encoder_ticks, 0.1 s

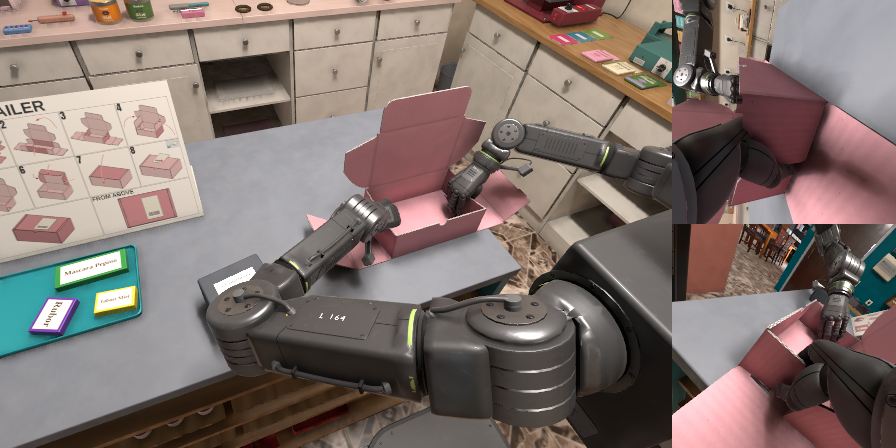R joints 60 41 -72 87 104 -71 -63, 479 -116 19, -8 1 -100, -18 98 3, 0, tips 12 36 103, 18 45 106, 3 46 107, -10 38 102, -24 40 92. L joints 55 52 -79 112 54 -35 -36, 505 101 17, 56 1 -83, -1 100 0, 0, tips 10 -33 104, 18 -42 104, 3 -42 104, -12 -42 103, -25 -42 93. Torso joints 738. Base. Camera 3 441 685, 60 -28 -75, -37 -93 5
2730,2509,1234,3035,3229,1240,1332,0,12,36,103,18,45,106,3,46,107,-10,38,102,-24,40,92,2673,2635,1154,3323,2664,1653,1643,0,10,-33,104,18,-42,104,3,-42,104,-12,-42,103,-25,-42,93,738,0,0,2048

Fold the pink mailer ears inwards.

2729,2509,1232,3037,3224,1243,1332,0,19,72,78,16,20,92,5,28,96,-10,38,102,-23,40,92,2617,2627,1172,3333,2526,1683,1693,0,20,-72,75,16,-21,92,4,-32,99,-10,-34,99,-24,-39,92,736,0,0,2048
